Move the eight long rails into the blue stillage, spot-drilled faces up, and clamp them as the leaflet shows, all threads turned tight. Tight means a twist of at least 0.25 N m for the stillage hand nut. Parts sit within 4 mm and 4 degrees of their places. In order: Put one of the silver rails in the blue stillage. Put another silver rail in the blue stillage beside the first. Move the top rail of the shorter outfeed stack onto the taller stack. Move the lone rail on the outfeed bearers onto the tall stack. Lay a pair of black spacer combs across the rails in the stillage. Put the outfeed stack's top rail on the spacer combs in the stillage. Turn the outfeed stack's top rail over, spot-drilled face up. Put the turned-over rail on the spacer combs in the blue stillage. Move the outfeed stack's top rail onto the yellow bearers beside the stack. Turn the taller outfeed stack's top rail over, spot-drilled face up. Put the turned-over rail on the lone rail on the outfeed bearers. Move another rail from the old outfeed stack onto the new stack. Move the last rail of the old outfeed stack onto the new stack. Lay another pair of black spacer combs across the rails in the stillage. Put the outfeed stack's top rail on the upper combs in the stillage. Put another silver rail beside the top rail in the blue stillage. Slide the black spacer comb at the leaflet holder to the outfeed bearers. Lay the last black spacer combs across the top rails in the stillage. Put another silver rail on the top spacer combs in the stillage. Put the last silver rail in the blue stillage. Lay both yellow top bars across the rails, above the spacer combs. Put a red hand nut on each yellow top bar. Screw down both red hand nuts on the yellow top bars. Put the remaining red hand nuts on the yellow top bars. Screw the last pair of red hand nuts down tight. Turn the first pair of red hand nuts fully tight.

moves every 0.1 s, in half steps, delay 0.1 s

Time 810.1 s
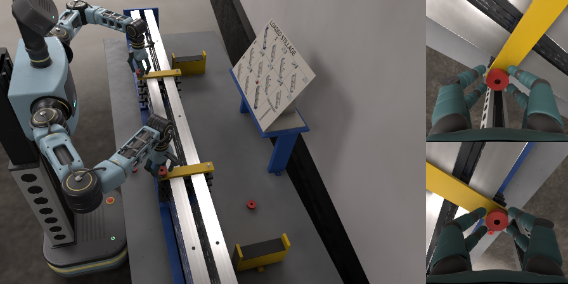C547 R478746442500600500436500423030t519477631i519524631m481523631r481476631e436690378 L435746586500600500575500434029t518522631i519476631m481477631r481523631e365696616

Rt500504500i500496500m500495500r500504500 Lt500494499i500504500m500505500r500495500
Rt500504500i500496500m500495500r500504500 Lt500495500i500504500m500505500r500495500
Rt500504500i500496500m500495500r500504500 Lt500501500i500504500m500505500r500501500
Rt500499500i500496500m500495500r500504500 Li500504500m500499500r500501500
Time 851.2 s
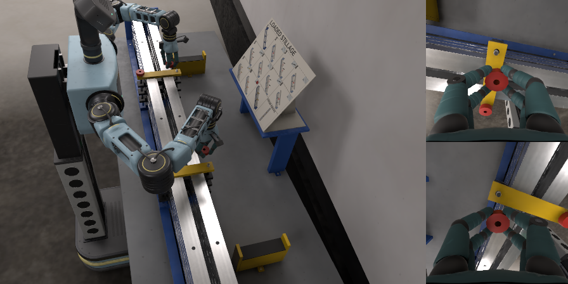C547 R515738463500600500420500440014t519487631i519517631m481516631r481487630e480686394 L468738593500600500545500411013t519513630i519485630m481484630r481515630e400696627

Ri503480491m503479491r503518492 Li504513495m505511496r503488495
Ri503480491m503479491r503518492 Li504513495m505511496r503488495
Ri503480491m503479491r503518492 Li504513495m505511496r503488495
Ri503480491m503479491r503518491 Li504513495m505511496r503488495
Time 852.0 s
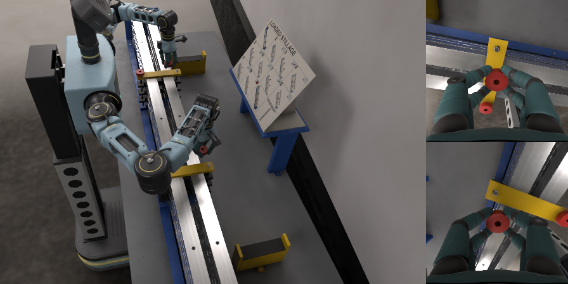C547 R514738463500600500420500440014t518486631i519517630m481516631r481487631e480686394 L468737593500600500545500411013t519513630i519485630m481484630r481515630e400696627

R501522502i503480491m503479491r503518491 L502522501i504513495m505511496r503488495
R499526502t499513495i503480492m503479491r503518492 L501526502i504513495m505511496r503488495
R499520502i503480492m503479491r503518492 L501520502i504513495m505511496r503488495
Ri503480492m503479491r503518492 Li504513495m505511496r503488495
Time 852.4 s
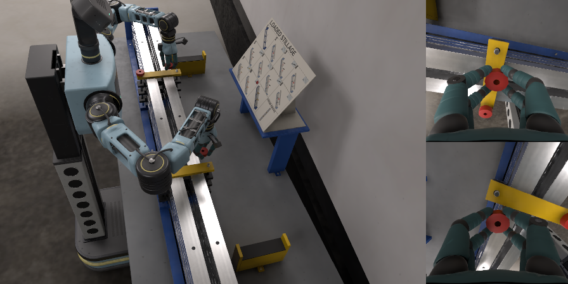C547 R515741463500600500420500440014t518486631i519517631m481516631r481487631e481687394 L468741594500600500545500411013t519513630i519485630m481484630r481515630e400697627

Ri503480491m503479491r503519491 L498504499i504513495m505511496r503488495
Ri503480491m503479491r503519491 Li504513495m505511496r503488495
Ri503480491m503479491r503519491 Li504513495m505511496r503488495
Ri503480491m503479491r503518491 Li504513495m505511496r503488495
Ri503480491m503479491r503518491 Li504513495m505511496r503488495
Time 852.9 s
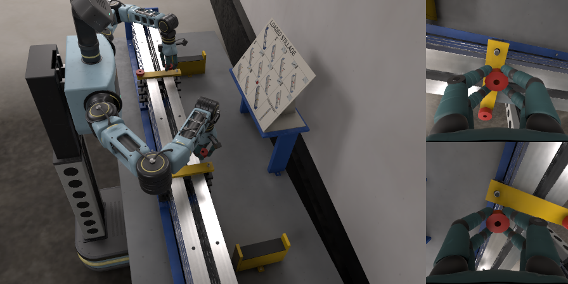C547 R515742463500600500420500440014t518486631i519517631m481516631r481487631e481687394 L468742594500600500545500411013t519513630i519485630m481484630r481515630e400697627

Ri503480491m503479491r503519491 Li504513495m505511496r503488495
Ri503480491m503479491r503518491 Li504513495m505511496r503488495
R499500496i503480491m503479491r503518491 L502498501i504513495m505511496r503488495
R508500485i503480491m503479491r503518491 L515500508i504513495m505511496r503488495
R519502472i503480491m503480491r503518491 L530500517i504513495m505511496r504488495
R528504461i503480491m503480491r503518491 L541502522i504513495m505511496r504488495
R530504458i503480491m503479491r503518491 L543502521i504513495m505511496r504488495
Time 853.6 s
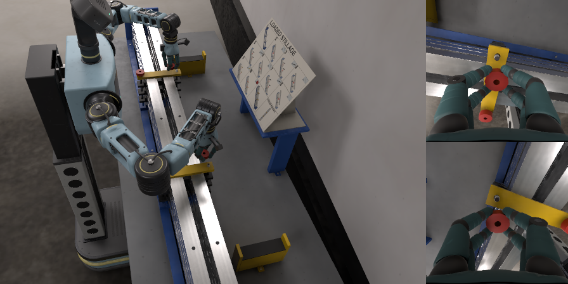C547 R517742460500600500420500440014t518486631i519517631m481516631r481487631e479688393 L472742596500600500545500411013t519513630i519485630m481484630r481515630e403699627

R524508466i503480491m503479491r503518491 L533506515i504514495m505512496r504487495
R514510477i503480491m503480491r503518491 L522510511t498492497i504515493m505514494r504485493
R505512488i503480491m503480491r503518492 L510512506t499494497i504514494m505512495r504487494
R500512494i503480491m503480491r503518492 L503512503t499494498i504512495m505511496r504488495
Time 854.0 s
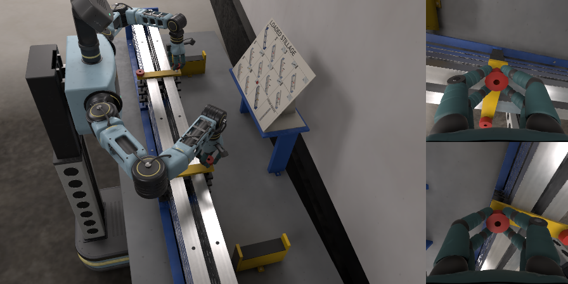C547 R521744455500600500420500440014t518486631i519517631m481516631r481487631e478689392 L477743598500600500545500411013t519513630i519485630m481485630r481515630e407701626

R499512498i503480491m503479491r503518492 L498512501i504512495m505510496r504488495
R498512499i503480491m503480491r503518491 L498512501i504512495m505510496r504488495
R498508501i503480491m503480491r503518491 Li504512495m505510496r504488495
Ri503480491m503480491r503518491 Li504512495m505510496r504488495
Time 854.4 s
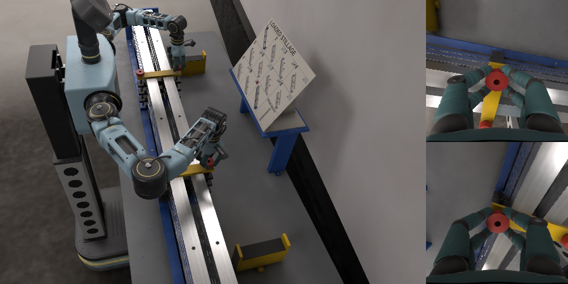C547 R521746455500600500420500440014t518486631i519517631m481516631r481487631e478689392 L477745598500600500545500411013t519514630i519485630m481484630r481515630e407701626

Ri503480491m503480491r503518492 L498500499i504512495m505510496r504488495
Ri503480491m503480491r503518492 Li504512495m505510496r504488495
Ri503480491m503480491r503518492 Li504512495m505510496r504488495
Ri503480491m503480491r503518491 Li504512495m505510496r504488495
R498502499i503480491m503480491r503518491 L498500499i504512495m505510496r504488495
R498504499i503480491m503480491r503518492 L498504499500502500500i504512495m505510497r504488495
R498504499500528500500i503480491m503480491r503518492 L498504501500528500500i504512495m505510497r504488495
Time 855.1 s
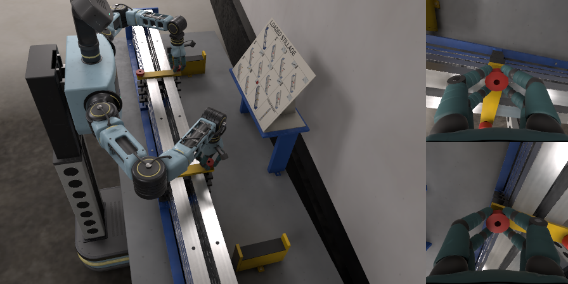C547 R521746455500600500420500440014t518486631i519517631m481516631r481487631e478689392 L477746598500600500545500411013t519513630i519485630m481484630r481515630e407701626

R499502498500570500500i503480491m503480491r503518492 L498502501500570500500i504512495m505510497r504488495
R498502499500610500500i503480491m503480491r503518492 L498500499500606500500i504514495m505512496r504487495
R498502499500630500500i503481491m503480491r503518491e501496502 L498500499500626500500t498492497i504516493m505514495r504485494
R498502499500638500500i503481491m503480491r503518491 L500500500500632500500i504517492m505515493r504483492
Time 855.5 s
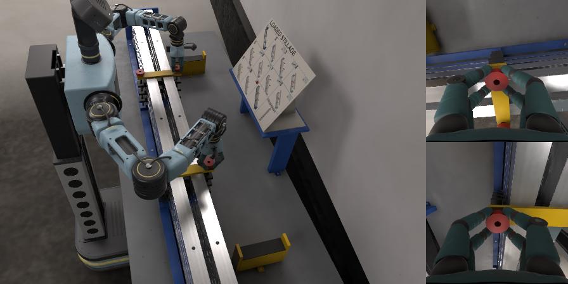C547 R521746455500600500401500486014t518486631i519517630m481516631r481487631e478690392 L477746598500600500498500400013t519513630i519485630m481485630r481515630e407701626

R498502501500640500500i503481492m503480491r503518492 L500500500500636500500t498491496i504518492m505516493r504482492
R498502501500640500500i503481492m503480491r503518492 L500500500500636500500i504518492m505516493r504482492
R498502501502640499500i503481492m503480491r503519492 L500500500500636500500i504518492m505516494r504482492
R498502501502640499500i503481492m503480491r503519492 L500500500500636500500i504518492m505516494r504482492
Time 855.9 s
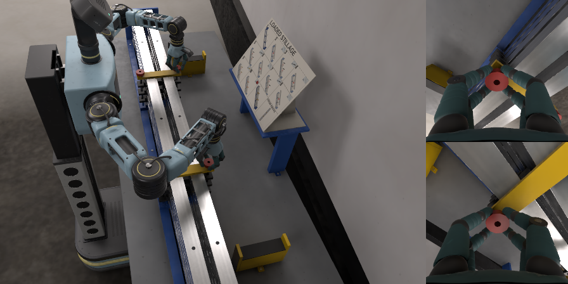C547 R521747455501600499421501561014t518486631i519517630m481515631r481486631e478689392 L477746598500600500429500430012t519513630i519485630m481485630r481515630e407702626

R498502501502642501500i503481491m503480491r503519491e502496499 L500500500500636500500i504517492m505516494r504482492e501492502
R499502502502642501500i503481492m503480491r503519491 L500500500500636500500i504517492m505516494r504482492
R499502502502640501500i503481492m503480491r503519491 L500500500500636500500i505517492m505516494r504482492
R499502502500640500500i503481492m503480491r503519491 L500500500500636500500i505517492m505515494r504482492
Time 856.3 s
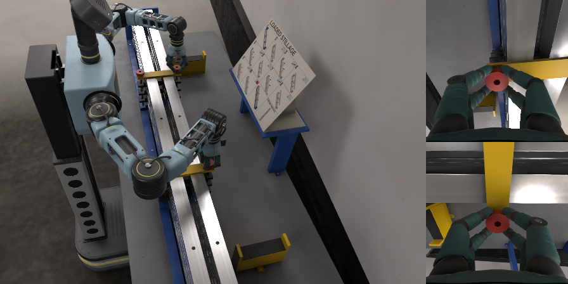C547 R521747455500600500489500599014t518486631i519516630m481515631r481486631e478689392 L477746598500600500400500500012t519514630i519485630m481485630r481515630e406701626

R499502502500640500500i503481492m503480491r503519491 L500500500500636500500i505517492m505516493r504482491
R499502502500640500500i503481492m503480491r503519491 L500500500500636500500i505517492m505516493r504482491
R499502502502640499500i503481492m503480491r503519491e501498502 L500500500500636500500i505517493m505516494r504482492
R501502502502640499500i503481492m503480491r503519491 L499500498500636500500i505517492m505515494r504482492
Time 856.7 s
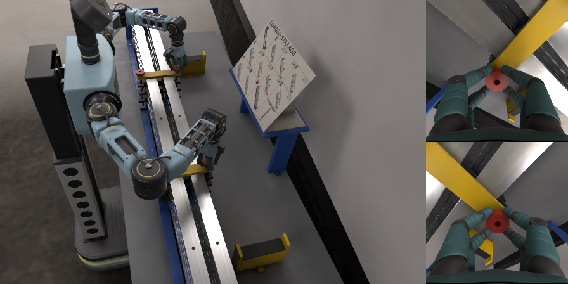C547 R521747455500600499564501577014t518486631i519516630m481515631r481486631e478690392 L477746598500600500429500570012t519514630i519485630m481485630r481515630e406701626

R501502502502642499500i503481492m503480491r503519491 L499500498500636500500i505517492m506515494r504482492
R501502502501642498500i503481492m503480491r503519491 L499500498500636500500i505517493m506516494r504482492
R501502502499640498500i503481492m503480491r503519491 L501500498500636500500i505517493m506516494r504482492
R501502502499640498500i503481492m503480491r503519491e501496502 L501500498500636500500i505517492m506516493r504482492
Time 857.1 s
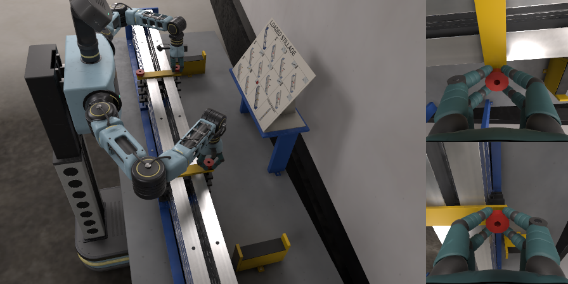C547 R520747455500600500600500507014t518486631i519516630m481515631r481486631e478690392 L477746599500600500498500600012t519514630i519485630m481485630r481515630e406700626

R502502501502640499500i503481492m503480491r503519491 L499500498500636500500i505517492m506516493r504482492
R502502501502642499500i503481492m503480491r503519491 L499500498500636500500i505517492m506515493r504482492
R502502501502640499500i503481492m503480491r503519491 L499500498500636500500i505517492m506515493r504482492
R502502499500640500500i503481492m503480491r503519491 L499500498502636499500i505517492m506515493r504482491
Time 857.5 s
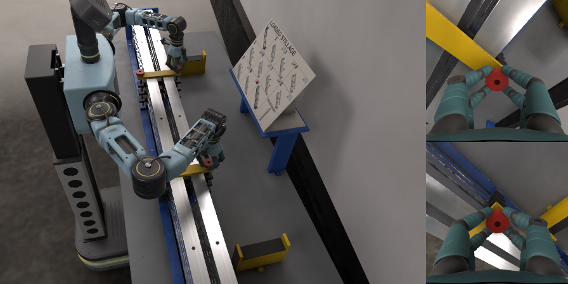C547 R520747455500600500574501433014t518486631i519516630m481516631r481486631e478689392 L477747599500600500569500572012t519514630i519485630m481485630r481515630e406700626

R502502499499640498500i503481492m503480491r503519491e501498502 L499500498502636499500i505517492m506515494r504482492
R502502499499642498500i503481492m503480491r503519491 L499500498500636500500i505517492m506516494r504482492
R502502499499640498500i503481492m503480491r503519491 L499500498500634500500i505517492m506516494r504482492
R502502499500614500500i503481492m503480491r503519491 L499500498500608500500i505517492m506516494r504482492
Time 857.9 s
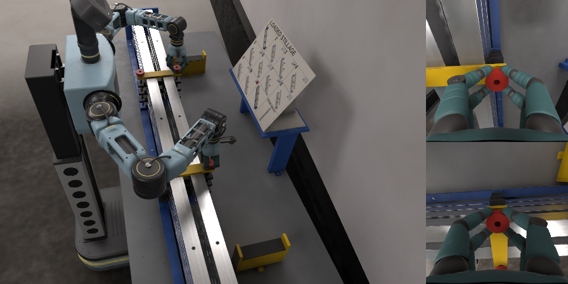C547 R521747455500600500504500400014t518486631i519517630m481516631r481487631e478689392 L477747599500600500600500503012t519514630i519485630m481485630r481515630e407701626

R499502498500570500500i503481491m503480491r503519491 L499500498500566500500i505517492m506516493r504482492
Ri503481491m503480491r503519491 Li505517492m506516493r504482492
Ri503481491m503480491r503519491 Lt499492498i505515494m506513495r504485494
Ri503481491m503480491r503519491 Lt499491497i505516493m506515494r504483492
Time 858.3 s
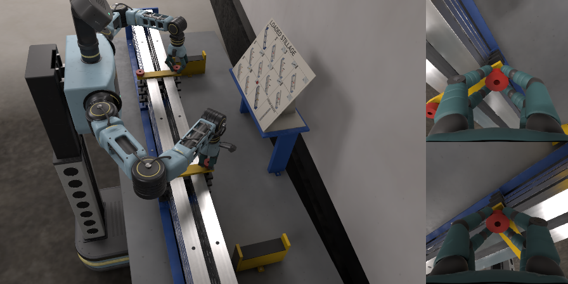C547 R521747455500600500473500404014t518486631i519517630m481516631r481487631e478689392 L477747599500600500597500475012t519514630i519485630m481485630r481515630e407701626

Ri503481491m503480491r503519491 Li505517492m506516493r504482492
Rt499509497i502486495m502486495r502513495 Lt499493498i503513495m503511496r503487495
Rt500503499i501496499m501496499r501504499 Lt500498499i501504499m501503499r501496499
Rt500499500i500501500m500501500r500499500 Lt500501500i500499500m500499500r500501500
R499502498t500497500i500503500m500503500r500497500 Lt500504500i500497500m500497500r500503500
Rt500494500i500505500m500505500r500495500 Lt499507500i500495500m500495500r500506500
Rt500487499i500512500m500511500r500488500 Lt499512500i500490500m500490500r500511500
Rt500489499i500510500m500511499r500487499 Li500489500m500489500
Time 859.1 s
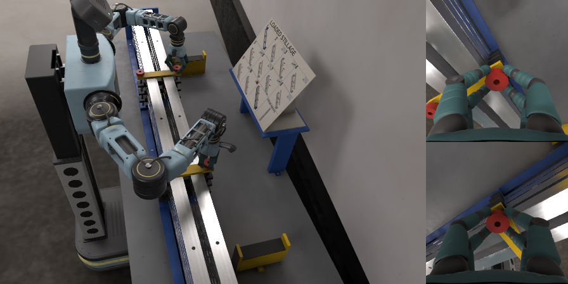C547 R521747455500600500473500404024t519481632i519521631m481520631r481482631e478690392 L477747598500600500597500475023t519519630i519480631m481480630r481520630e407701626

Rt500495500i500503500m500505500r500493500 Lt500505501i500494501m500494501r500505501
Rr500498500 Li500499501m500499501r500501501
Rt500502500m500498500r500501500 Li500501500
R498498501500490500500t500501500r500501500 L498498499500492500500
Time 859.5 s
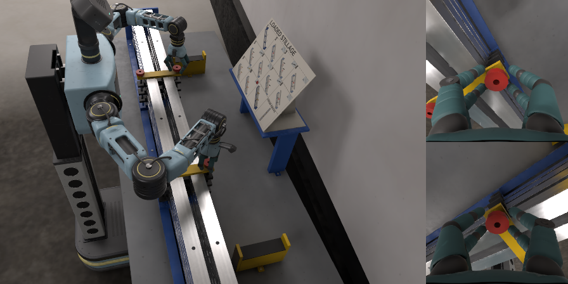C547 R521747455500600500473500404037t519473631i519527631m481527631r481473631e478690392 L477747598500600500597500475037t519527631i519473631m481473631r481526631e407701626

R500494500500450500500 L498496499500454500500
R500490500500404500500e501494502 L498492499500412500500
R498490499500372500500e502492501 L498494501500380500500e502494501
R498494499500360500500e500492500 L498496501500368500500
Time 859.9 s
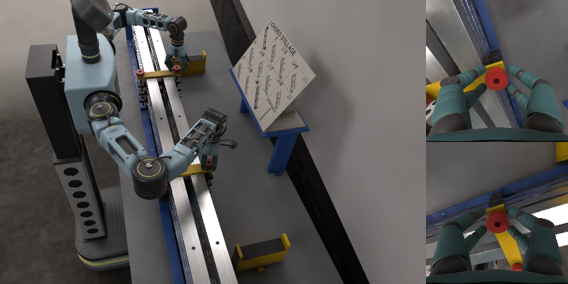C547 R521746455500600500515500401036t519474631i519526631m481526631r481474631e478689392 L477746598500600500599500513037t519526631i519474631m481474631r481526631e407701626

R498496499500356500500 L498498501500366500500
R498498499500354500500 L498498499500364500500
R498498501500354500500 L499498498500364500500
R498500501500354500500 L499498498500364500500
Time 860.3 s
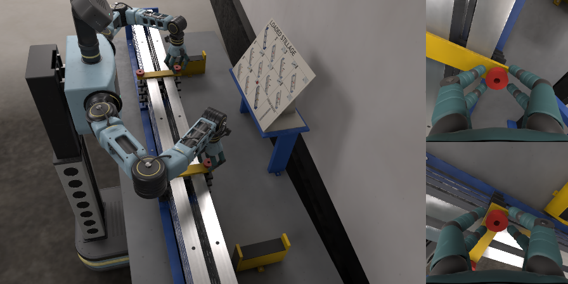C547 R521746455500600500583500444036t519474631i519526631m481526631r481474631e478689392 L477746598500600500561500579037t519526631i519474631m481474631r481526631e406700626

R498500501500354500500 L500500500500364500500
R498500499500354500500 L498500501500364500500
R498500499500354500500e501498502 L498500499500364500500
R498500499500356500500 L498500499500364500500
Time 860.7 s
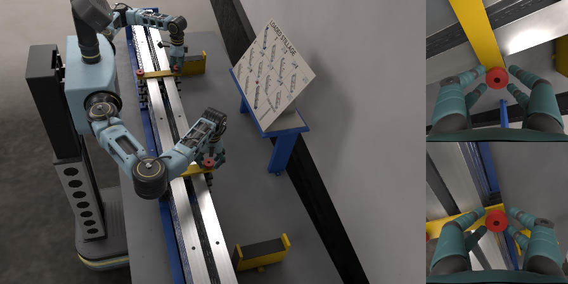C547 R521746455500600500597500524036t519474631i519526631m481526631r481474631e478689392 L477746598500600500488500599037t519526631i519474631m481474631r481526631e407700626

R499498498500356500500 L498498499500364500500
R498498499500356500500 L498498501500364500500
R498498501500354500500e501494502 L498498501500364500500
R498500501500354500500 L498500499500364500500e502494501
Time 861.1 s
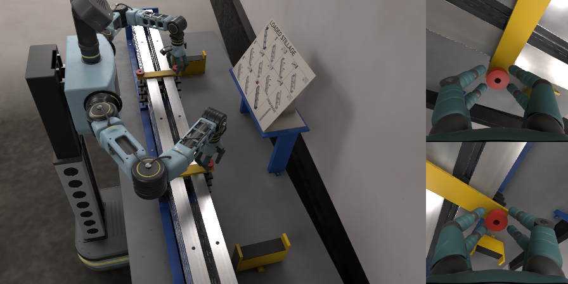C547 R521746455500600500548500588036t519474631i519526631m481526631r481474631e478689392 L478746598500600500422500562037t519526631i519474631m481474631r481526631e407701626

R498500501500354500500 L498500499500364500500
R498500499500354500500 L498498499500364500500
R498498499499354498500 L498498501499364498500
R498498499499354498500 L498500501499364498500
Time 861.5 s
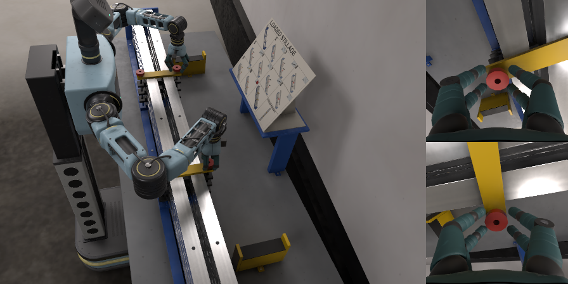C547 R521746455500600500467500594036t519474631i519526631m481526631r481474631e478689392 L477746598500600500401500489037t519526631i519474631m481474631r481526631e407700626

R498500499499356498500e504496505 L498500501500364500500
R498500501500356500500 L498500499500364500500
R500500500500354500500 L498498499500364500500
R498500501500354500500 L498498499500364500500
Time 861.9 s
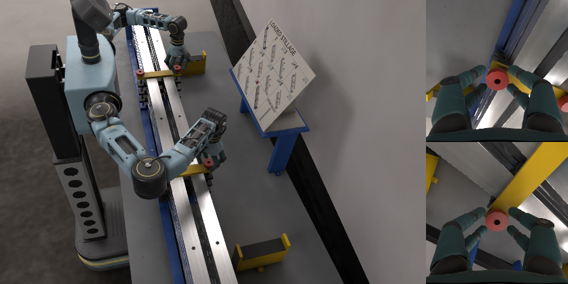C547 R521746455500600500408500539036t519474631i519526631m481526631r481474631e478689392 L477746598500600500437500422037t519526631i519474631m481474631r481526631e407700626

R498498499499354498500 L498498499500364500500
R498498499499354498500 L498500499500366500500
R498498499499354498500e501498502 L498500499502366499500
R498498499500366500500 L498500501502364499500
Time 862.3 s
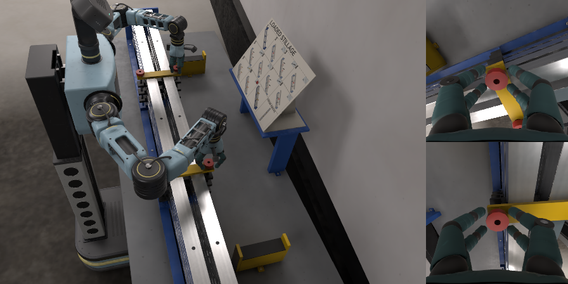C547 R521746455500600500409500458036t519474631i519526631m481526631r481474631e478690392 L477746598500600500509500400037t519526631i519474631m481474631r481526631e407701626

R498498499500406500500 L498498501502364499500
R498500499500450500500 L498498501500374500500
L498498499500412500500
L498500499
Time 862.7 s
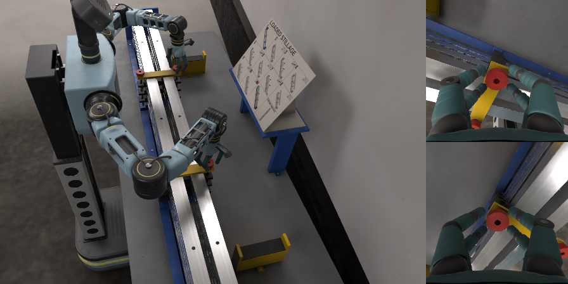C547 R521746455500600500434500425036t519474631i519526631m481526631r481474631e478689392 L477746598500600500572500430037t519526631i519474631m481474631r481526631e407701626

hold
L498500499499496498500
hold
hold
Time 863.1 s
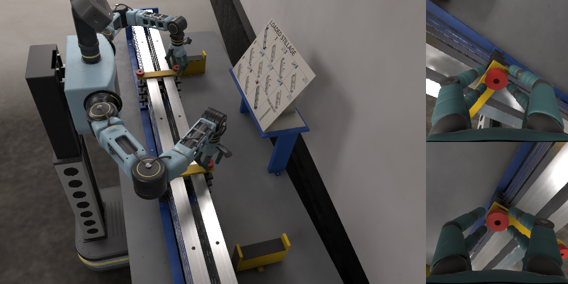C547 R521746455500600500434500425036t519474631i519526631m481526631r481474631e478689392 L477746598500600500577500436037t519526631i519474631m481474631r481526631e407701626

Rt500502500i500499500m500499500r500501500 Lt500498500i500501500m500502500r500498500
Rt500505500i500495500m500495500r500505500 Lt500495500i500505500m500506500r500495500
Rt500505500 Lt500495500r500495500
Rt500505500i500495500m500495500r500505500 Lt500495500i500504500m500506500r500495500
Rt500505500i500495500m500495500r500504500 Lt500495500i500504500m500506500r500495500
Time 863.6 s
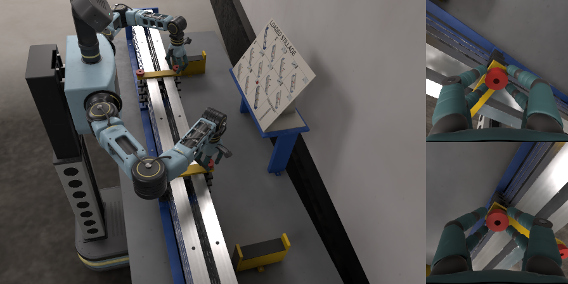C547 R521746455500600500434500425027t519478631i519522631m481522631r481478631e478689392 L477746598500600500577500436028t519522631i519478631m481479631r481522631e406701626

Rt500505500i500495500m500495500r500504500 Lt500495500i500504500m500506500r500495500
Rt500506500i500500501m500501500r500504500 Lt500495500i500505500m500500499r500495500
Rt500500499i500501500m500501500r500504500 Lt500498500i500501500m500503499r500498500
Rt500504498i500494498m500494498r500504499 Lt500494497i500508497m500512496r500491497
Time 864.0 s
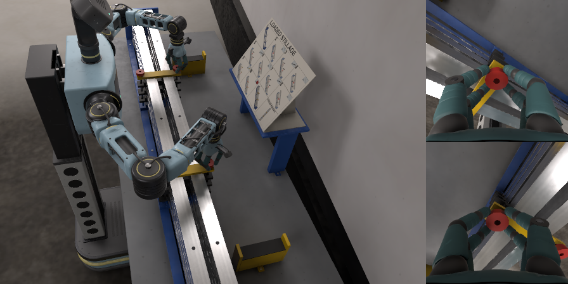C547 R521746455500600500434500425022t519482632i519521632m481521631r481482631e478689392 L477746598500600500577500436021t519517632i519480631m481480631r481518632e406701626

Rt500508497i500485495m500485495r500510496 Lt500490496i500516494m500520493r500485494
Rt500512496i500480493m500480493r500515494 Lt500488495i500520492m500523491r500481492
R498498501500526500500t500509497i500485495m500485495r500512495 L498498501500526500500i500517493m500521491r500484493
R498498501500568500500i500487495 L500498500500568500500
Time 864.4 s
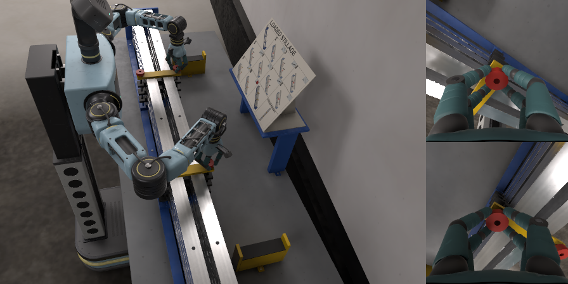C547 R521746455500600500432500426016t519485630i519518631m481518631r481483631e478689392 L477746598500600500575500434016t519515630i519484630m481484631r481514630e406701626

R500498500500606500500t499508497i500486495m500486495r500513495 L500498500500606500500m500519492
R498498501500628500500 L500498500502628499500i500515494
R498498501500634500500t499509496i500484494m500485494r500515494e501494504 L500498500500634500500
R498498501500636500500t499511496i500482493m500483493r500516493 L500498500500636500500
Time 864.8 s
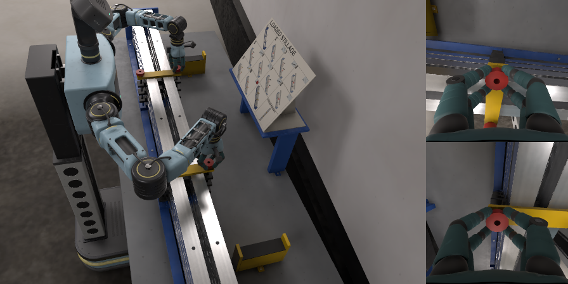C547 R521746455500600500402500483016t519485630i519517631m481517630r481483630e478690392 L477746598500600500520500402015t520515630i519484630m481484631r481514630e407702626

R498498501500636500500i500482492m500482493r500517493 L500498500499638498500
R498498501500636500500 L500498500499638498500e502496499
R498498501500636500500 L500498500499638498500
R500498500500636500500 L499498498500636500500
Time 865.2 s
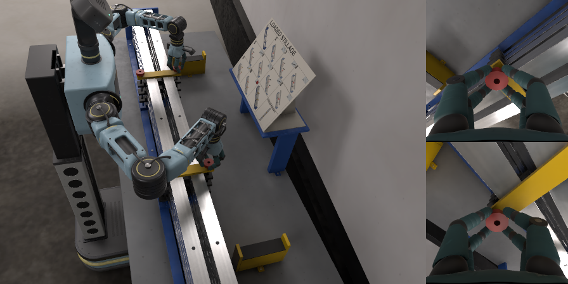C547 R521746455500600500418500557015t519485630i519517631m481516630r481483630e478689392 L477746598500600500445500416015t520515630i519484630m481484631r481514630e406701626

R500498500500636500500 L499498498500636500500
R500498500500636500500 L499498498500638500500
R500498500500636500500 L499498498500638500500
R500498500500636500500e501494502 L499498498500638500500
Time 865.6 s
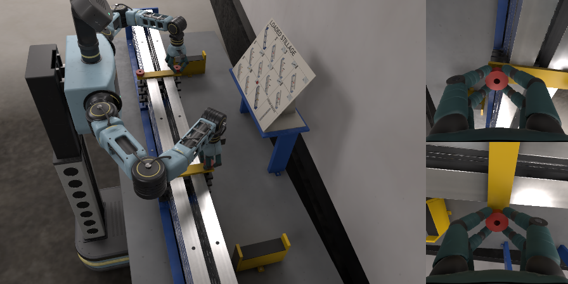C547 R521746455500600500481500598015t519485630i519517630m481516630r481483630e478690392 L477746599500600500402500479015t520515630i519484630m481484631r481514630e407701626

R500498500502636499500 L499498498500636500500
R500498500502636499500 L499498498500636500500e501492502
R500498500502636499500 L499496498500638500500
R500498500500636500500 L499498498500638500500
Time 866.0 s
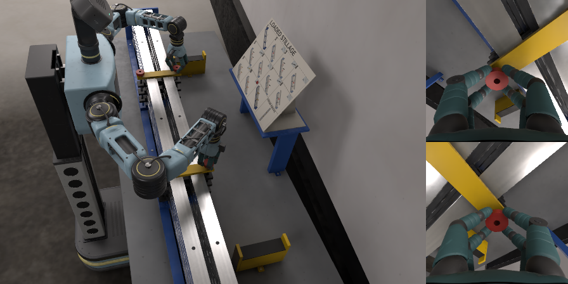C547 R521746455500600500555500583015t519485630i519517630m481516630r481483630e478689392 L477746599500600500416500554015t520515630i519484630m481485631r481514630e406700626

R500498500500638500500 L499498498500636500500
R500498500500638500500e503498503 L499498498500636500500
R500498500502636499500 L499498498500636500500
R500498500501636498500 L499498498500636500500
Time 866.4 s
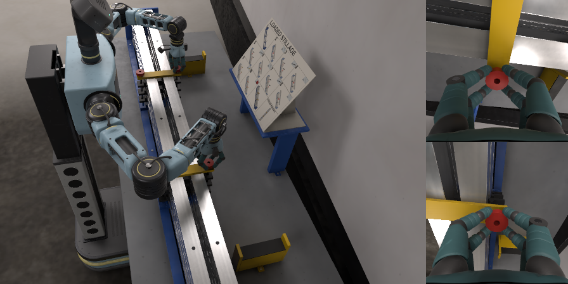C547 R521746455499600500598501520015t519485630i519517630m481516630r481483630e478689392 L477746599500600500478500598015t520515630i519484630m481485631r481514630e406700626

R500498500499636498500 L499498498500636500500
R500498500500636500500e501492502 L499498498500636500500
R500498500500636500500 L498498499500636500500
R500498500502636499500 L498498499500636500500
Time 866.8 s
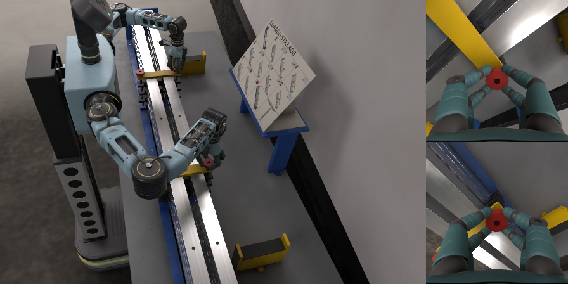C547 R521746455499600500584500445015t519485630i519517630m481516630r481483630e478689392 L477746598500600500553500585015t520515630i519484630m481485631r481514630e406700626

R500498500499636498500 L498498499500636500500
R500498500499636498500 L499498498502636499500
R500498500499636498500 L500498500502636499500t498490496i501515494m501518492r501485493
R500498500502636499500 L500498500500636500500i501515494m501518492r501485493
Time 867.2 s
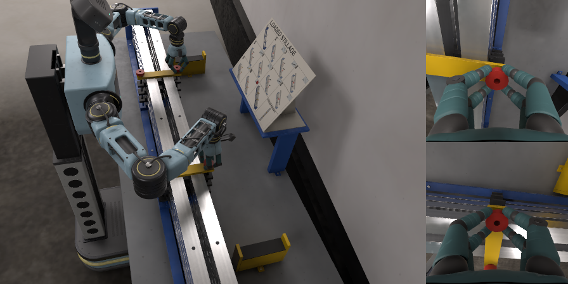C547 R521746455500600500521500402015t519486630i519517630m481516630r481483630e478689392 L477746598500600500597500524015t520515630i519484630m481485631r481514630e407701626

R500498500502610499500 L500496500500610500500i501515494m501518492r501485494
R500498500500568500500 L500496500500568500500i501515494m501518492r501485494
Li501515494m501518492r501485494
Li502515494m501518492r502485494
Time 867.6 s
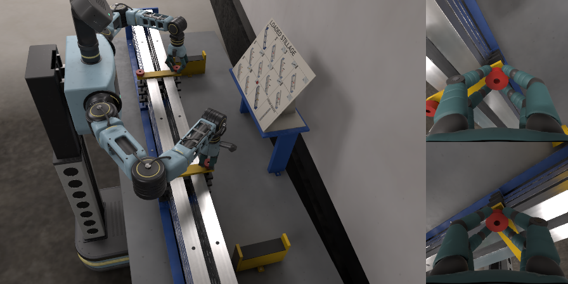C547 R521746455500600500473500404015t519486630i519517630m481516630r481483630e478690392 L477746598500600500597500475015t519515630i519484630m481484631r481514630e407701626

Li502515494m502519492r502485494
Li502515494m502519492r502485494
Ri500483493m500484493 Lt499493498i501511496m501513495r501490496
Rt499504498i500490496m500490496r500510496 Lt500498499i500503499m500504499r500497499
Rt499495500i500501499m500502499r500499499 Lt500501500i500499500m500499500r500501500
Rt500489501i500508501m500509501r500492501 Lt500503500i500497500m500497500r500503500
Rt500489501i500509501m500510501r500491501 L498498501t500506500i500495500m500494500r500506500
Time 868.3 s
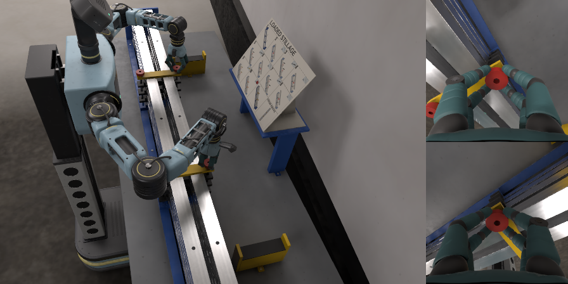C547 R521746455500600500472500404019t519483630i519518630m481518630r481482630e478689392 L477746598500600500597500474019t520516630i519482631m481482631r481515630e407701626

Rt500492501i500509501m500509501r500492501 Lt499510500i500491500m500491499r500511500
Rt500497500i500504500m500505500r500496500 Lt499507500i500490500m500491499r500511500
Ri500501500m500501500 Li500496500m500496499r500506500
R496500499500490500500m500499500 L498500499500490500500m500499500
